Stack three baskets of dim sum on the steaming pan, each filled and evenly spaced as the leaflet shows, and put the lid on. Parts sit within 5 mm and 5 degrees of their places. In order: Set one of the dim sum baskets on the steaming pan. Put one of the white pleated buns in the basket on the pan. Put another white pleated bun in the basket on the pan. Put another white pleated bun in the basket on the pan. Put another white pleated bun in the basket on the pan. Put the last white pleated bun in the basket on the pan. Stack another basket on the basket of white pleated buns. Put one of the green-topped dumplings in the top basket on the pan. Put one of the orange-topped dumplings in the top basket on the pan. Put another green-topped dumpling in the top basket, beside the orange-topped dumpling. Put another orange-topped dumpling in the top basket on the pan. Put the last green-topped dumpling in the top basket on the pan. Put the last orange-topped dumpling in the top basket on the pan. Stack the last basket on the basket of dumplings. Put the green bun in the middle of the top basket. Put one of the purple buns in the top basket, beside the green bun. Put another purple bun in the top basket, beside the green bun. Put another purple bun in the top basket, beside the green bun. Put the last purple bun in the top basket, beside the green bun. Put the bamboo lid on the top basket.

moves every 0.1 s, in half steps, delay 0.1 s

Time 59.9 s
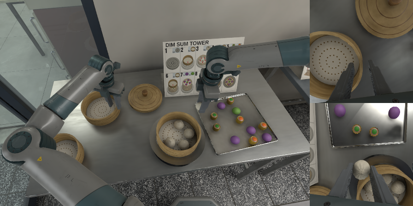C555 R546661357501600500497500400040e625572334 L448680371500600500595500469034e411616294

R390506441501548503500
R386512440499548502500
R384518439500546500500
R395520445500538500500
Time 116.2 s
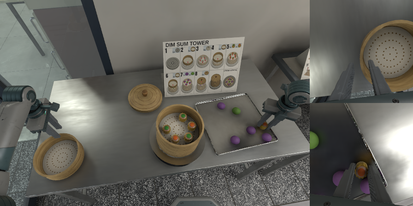C555 R631694352500600500592500461031e702604309 L388680336500600500516500401034e397622252

R423404493500480500500e447440535
R402412493500474500500
R389422493500470500500
R381428490500468500500
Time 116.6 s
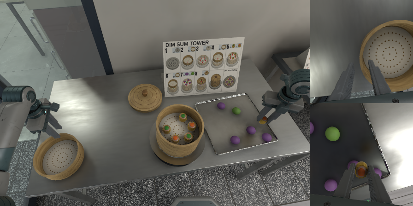C555 R621678351500600500595500469030e695595313 L387680336500600500516500401034e397622252

R379432491500466500500
R380434489500464500500e400452553
R377434490499462502500e397456549
R377434490499462502500e394456544
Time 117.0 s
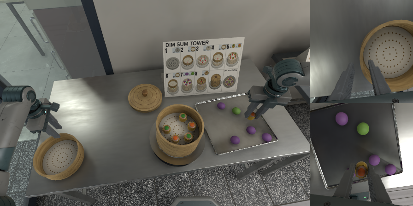C555 R601667350501600500599499488030e681587322 L387680336500600500516500401034e397622252

R377434490499462502500e391462541
R380434489500462500500e389464536
R377436490500462500500e386468532
R375438489501462503500e384470527
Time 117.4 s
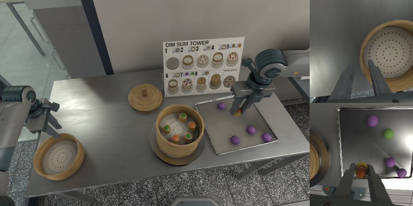C555 R581657349500600500600500509030e663580329 L387680336500600500516500401034e397622252

R374446491501462503500e380476526
R371454490501464503500e377482522
R369464489499464502500e371492522
R367476488500464500500e366500518
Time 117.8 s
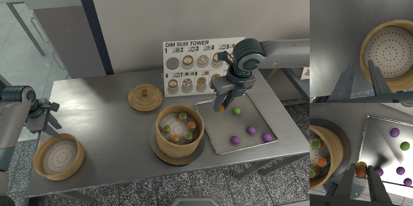C555 R560647347500600500595500530030e644575333 L387680336500600500516500401034e397622252

R364488489502464501500e363508515
R363500489502466501500e363514510
R364510489501468503500e364522506
R369518489501470503500e366528501
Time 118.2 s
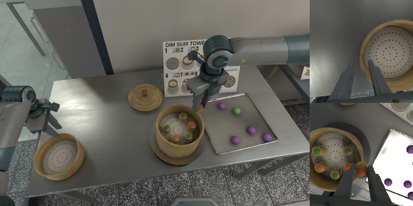C555 R538645346501600499587500549030e622575335 L387680336500600500516500401034e397622252

R385520491501476503500e383528497
R406518493501484503500
R440510494
hold
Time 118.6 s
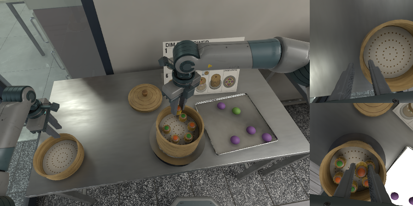C555 R520648345501600499580500560030e603579335 L387680336500600500516500401034e397622252

hold
hold
hold
hold
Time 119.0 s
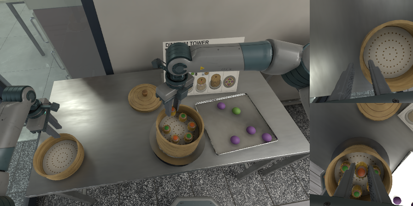C555 R514649344500600500579500562030e599580335 L388680336500600500516500401034e397622252

R501526498
R503554499
R503578499
R503584499
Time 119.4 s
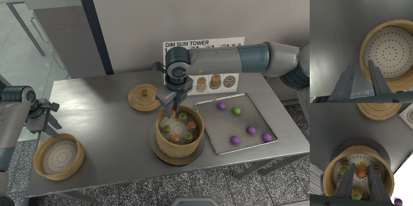C555 R514654344500600500579500562030e599582335 L387680336500600500516500401034e397622252

R501570498
R501550496500500500510
R503526497502500501504
R503510497
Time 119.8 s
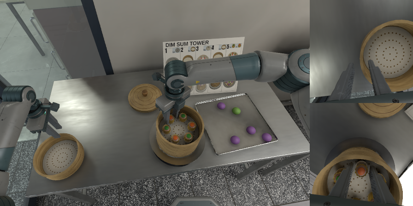C555 R514665344500600499579500562040e599588338 L387680336500600500516500401034e397622252

hold
R503498499500500500507
hold
R501498498
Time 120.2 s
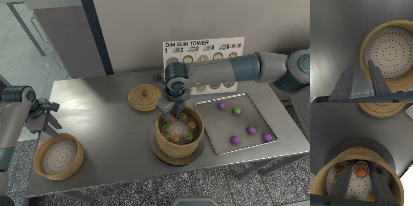C555 R514666344500600500579500562041e599589338 L387680336500600500516500401034e397622252

hold
hold
hold
R503470499 L503518499
R503440499e496468488 L501538498
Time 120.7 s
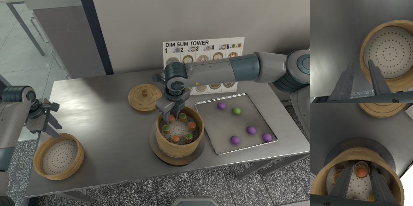C555 R514666344500600500579500562041e599589338 L387680336500600500516500401034e397622252

R508404501500504500500e503450482 L501556498
R520388504500508500513e511440478 L501560498
R552396516500518500500 L501552496
R583420531500526500500 L503536499
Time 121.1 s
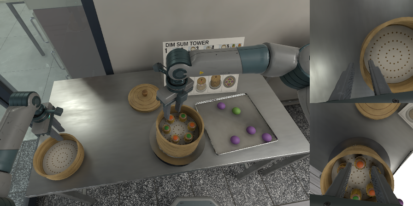C555 R515652345500600500580500560054e600582336 L387689336500600499516499401034e397623252

R610454542500532500500 L503518499
R623480547500536500500 L503506499502500501466
R629506549500538500500e609498507
R630522547500538500500
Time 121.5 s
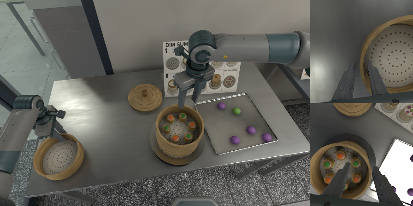C555 R532644352499600500590500544054e614577336 L387693336500600500516500401012e397623252

R626534546498540499500
R625544543498540499500
R621554542499542497500
R620562539501542498500e594528496
